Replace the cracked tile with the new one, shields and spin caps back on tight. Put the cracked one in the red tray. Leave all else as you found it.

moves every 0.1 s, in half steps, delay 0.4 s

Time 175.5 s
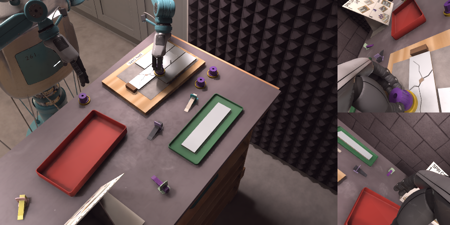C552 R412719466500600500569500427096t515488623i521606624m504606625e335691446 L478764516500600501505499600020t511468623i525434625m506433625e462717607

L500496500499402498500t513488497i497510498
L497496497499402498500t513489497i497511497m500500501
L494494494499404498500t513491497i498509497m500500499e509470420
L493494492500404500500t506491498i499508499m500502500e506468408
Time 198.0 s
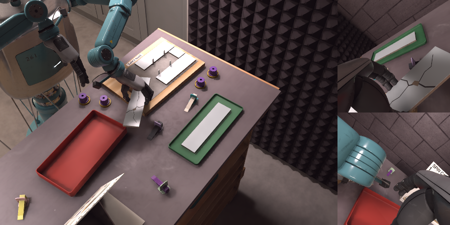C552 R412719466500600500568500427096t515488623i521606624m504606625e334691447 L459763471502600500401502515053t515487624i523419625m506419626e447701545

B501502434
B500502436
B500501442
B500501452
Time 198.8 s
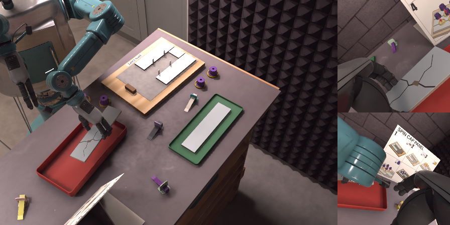C552 R374719444500600500539500408096t515488623i521606624m504606625e293691453 L420762433502600500412502548053t515487624i523419625m506419626e434701505

hold
hold
hold
L499516498
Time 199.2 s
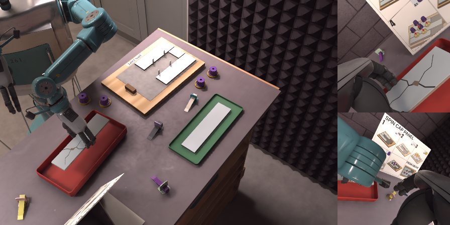C552 R368719442500600500534500406096t515488623i521606624m504606625e289691455 L413763428502600499415502553053t515487624i524419625m506419626e432701501

L499532498
L496542498
L496542498
L497536500
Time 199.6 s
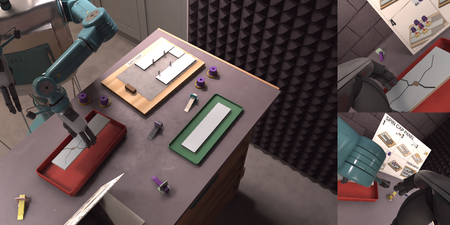C552 R368719442500600500534500406096t515488623i521606624m504606625e290691455 L414763428502600499415502552053t515487624i524419625m507419626e432701502

L500530500
L500522500
L498516501
L500510500
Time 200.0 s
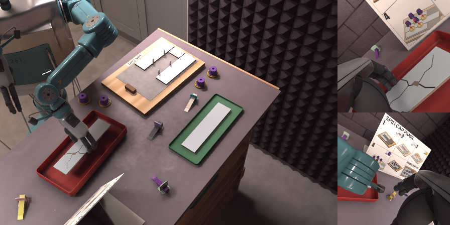C552 R368719442500600500534500406096t515488623i521606624m504606625e290691455 L413771428502600499415502552053t515487624i524419625m507419626e432705500

L500506500
hold
hold
L500502500t501490499i500505500m500506499
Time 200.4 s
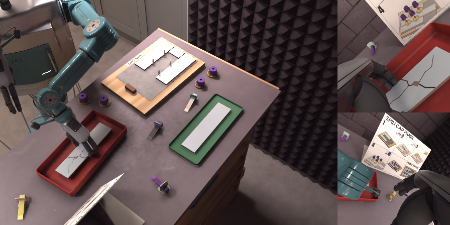C552 R368719442500600500534500406096t515488623i521606624m504606625e290691455 L413776428502600499415502552053t515487624i524419625m507419626e432708499

Lt500501500i500501500m500501500
Li500499500m500499500
Lt500501500i500498500m500498500
Lt500501500i500498500m500498500
Lt500503500i500497500m500497500
Lt500508500i500494500m500493500
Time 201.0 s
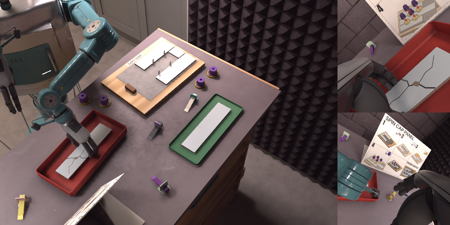C552 R368719442500600500534500406096t515488623i521606624m504606625e290691455 L413777428501600499415501552054t515488624i524419625m507419626e432709499

Lt501508500i500495500
Lt501508500m500497500
hold
L500500500
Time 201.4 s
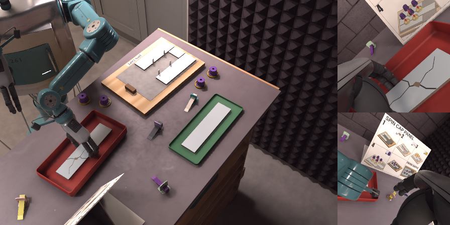C552 R368719442500600500534500406096t515488623i521606624m504606625e290691455 L413777428501600499415501552058t514489624i524416625m507416626e432709499

L500498500t500501500m499500499
L500492500t500498500
L500482500t500494501i500502500m500502500e498484504
L503464500500502500500t500490501i499504500m500504500
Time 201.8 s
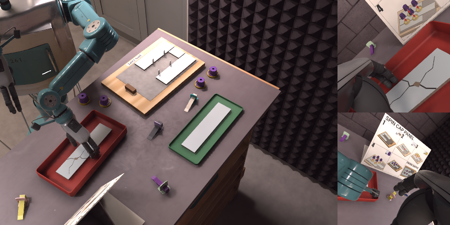C552 R368719442500600500534500406096t515488623i521606624m504606625e290691455 L413777428502600499415502552072t515498624i524412625m507411626e432709499

L503440500500506500500t500498500i499500500m501500500
L528436492500512500500i500498500
L570454480500520500500m500498500
L603478470501526502500e549500537
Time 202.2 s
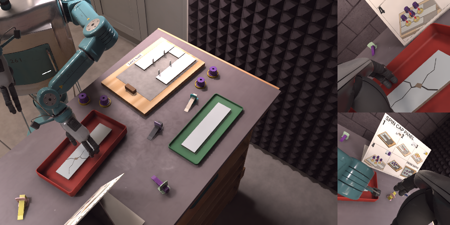C552 R368719442500600500534500406096t515488623i521606624m504606625e290691455 L413774428502600499415502553068t515495625i524413625m506412625e432708499

L615494469500528503500t500501500
L618498469498528501500
L618502469500526500500
L616502467500526500500
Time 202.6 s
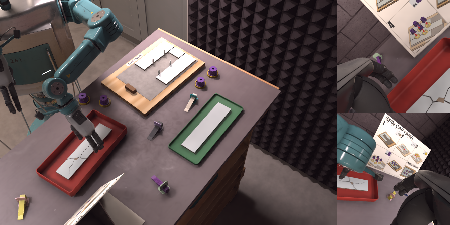C552 R368719442500600500534500406096t515488623i521606624m504606625e290691455 L423763425501600499422502562067t515494624i524412625m507412625e436703503

L615502469499528498500
L606500471499526498500
L593500474498522501500
L564502480498516501500
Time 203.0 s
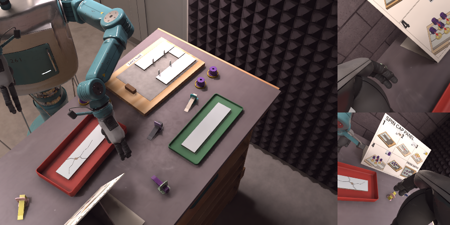C552 R368719442500600500534500406096t515488623i521606624m504606625e290691455 L448763418500600500435500576068t515495624i524412625m506412625e445708509

L529504491
hold
hold
hold
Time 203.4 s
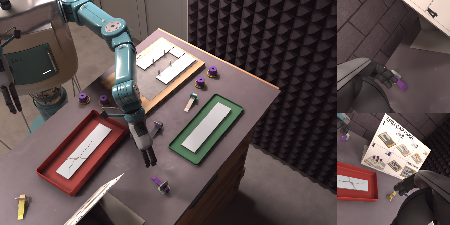C552 R368719442500600500534500406096t515488623i521606624m504606625e290691455 L469763412500600499450500587068t515495624i524412625m506412625e444716506

B501501504
B504502516
B509504531
B514506545
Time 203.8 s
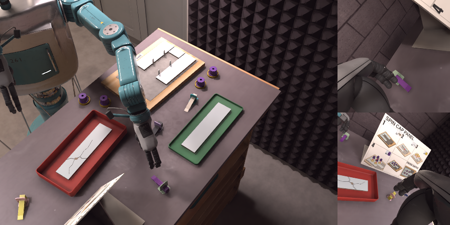C552 R368719442500600500534500406096t515488623i521606624m504606625e290691455 L471763412500600499452501587068t515495624i524412625m506412625e442718504

B517508556
B518509564
B519509567
B518509565
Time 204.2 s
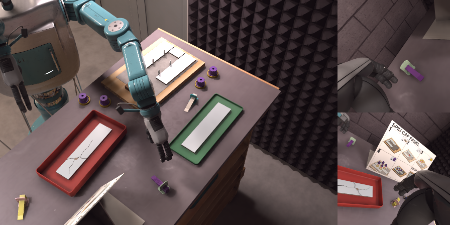C552 R378719443500600500541500409096t515488623i521606624m504606625e297691451 L483763419501600499446501584068t515495624i524412625m506412625e447718508

B517508559
B514507549
B510505536
B506502521
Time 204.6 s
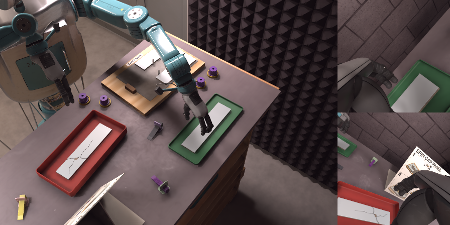C552 R409719448500600500558500419096t515488623i521606624m504606625e325691441 L516763446500600499430501571068t515495624i524412625m506412625e462718525

hold
hold
hold
hold
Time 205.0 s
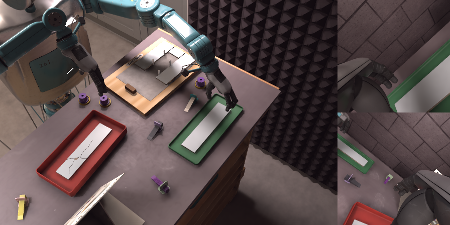C552 R429719456500600500569500427096t515488623i521606624m504606625e350691437 L535763469500600499421501561068t515495624i524412625m506412625e472718541

hold
hold
hold
hold
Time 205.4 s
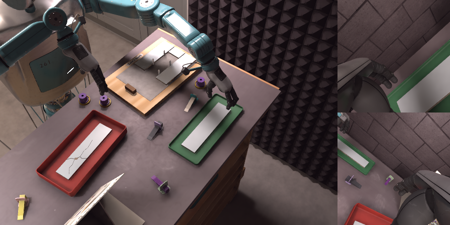C552 R429719456500600500569500428096t515488623i521606624m504606625e352691436 L535763469501600499421501561068t515495624i524412625m506412625e472718542

L501512502
L501524504
L503530503
L502528501
L500520500
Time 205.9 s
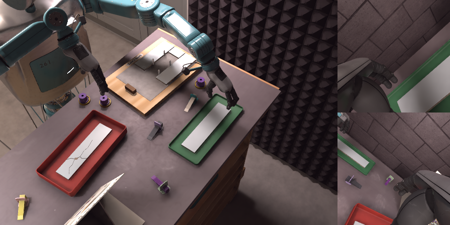C552 R429719456500600500569500428096t515488623i521606624m504606625e352691436 L535763469501600499421501561068t515495624i524412625m506412625e472718542

hold
hold
hold
L506510498
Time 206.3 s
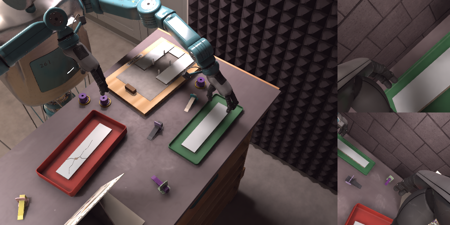C552 R429719456500600500569500428096t515488623i521606624m504606625e352691436 L535769470500600499421501561068t515495624i524412625m506412625e473720543

L510520497
L506528498
L502528499
L502522501
L500516500
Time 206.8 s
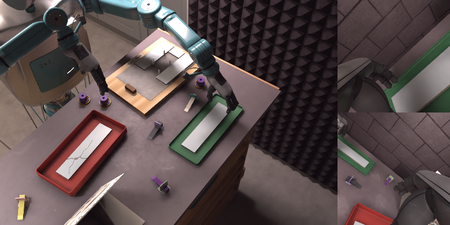C552 R429719456500600500569500428096t515488623i521606624m504606625e352691436 L536770470501600499421501561068t515495624i524412625m506412625e472721543

L499510498
hold
hold
hold
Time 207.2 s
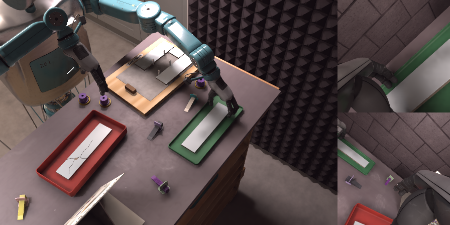C552 R429719456500600500569500428096t515488623i521606624m504606625e352691436 L537776469501600499421501561068t515495624i524412625m506412625e472725541

hold
Lt500497500i500503500m500503500
Lt500495500i500505500m500505500
hold
Lt500495500i500505500m500505500
Lt500495500i500505500m500505500
Lt500495500i500505500
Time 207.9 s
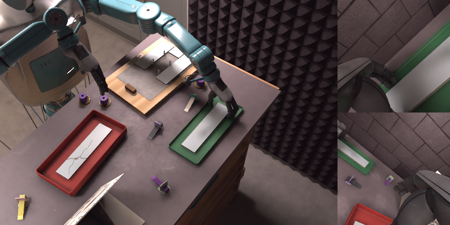C552 R429719456500600500569500428096t515488623i521606624m504606625e352691436 L537777469501600499421501561068t515495624i524412625m506412625e472725541

Lt500495500i500505500m500505500
Lt500498500i500501500m500501500
Lt500493500i500502500m500502500
Lt500489499i499504499m500503499
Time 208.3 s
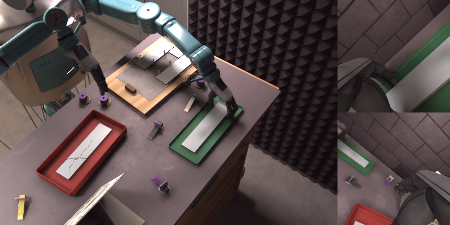C552 R429719456500600500569500428096t515488623i521606624m504606625e352691436 L537777469501600499421501561058t515491624i524418625m506418625e472725541

Lm500504499
L500500500502502499500t501488499i499506499m500506499
L500496500503502497500i500506500
L502490499503500497500
L503486503503500497500
L508484512505500496500
L517488522505500494500
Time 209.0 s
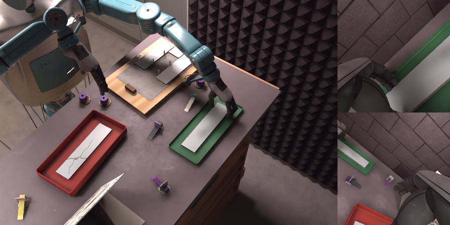C552 R429719456500600500569500428096t515488623i521606624m504606625e352691436 L537777469501600500421500561054t515489624i523420625m506420625e471725540

L523492529
L524498532500500500500
L523500529
L520504525498500501500
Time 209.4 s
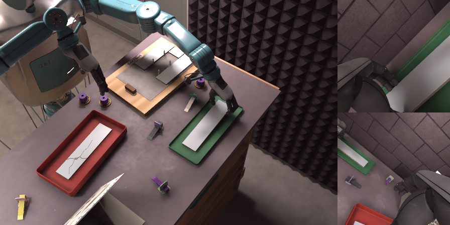C552 R429719456500600500569500428096t515488623i521606624m504606625e352691436 L538774471503600504421501561054t516489624i524420625m506420625e471724540

L513504517498500501500
L507504508499500502500
hold
L500500500
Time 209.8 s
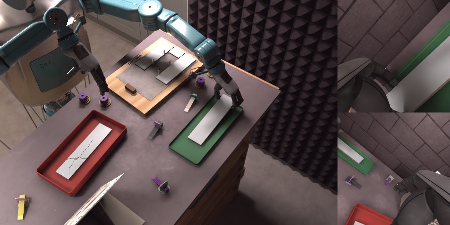C552 R429719456500600500569500428096t515488623i521606624m504606625e352691436 L543774477504600504421501561054t516489624i524420625m506420625e473724544

hold
hold
Lt500494500i500503500m500503500
Lt499500500i500501500m500501500
